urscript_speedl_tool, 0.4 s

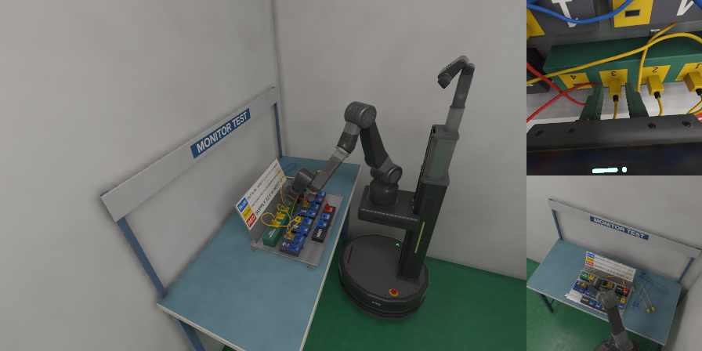R 11 832 1027, -44 87 23, -46 0 -89, 32. Base. Camera 920, -7 52 85, 99 13 0

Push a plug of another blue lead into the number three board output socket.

speedl(in_tool([0.004, -0.079, -0.135, -0.01, 0.63, 0.10]), a=5)
rq_move(174)
set_base([0.000, 0.000, 0.000])
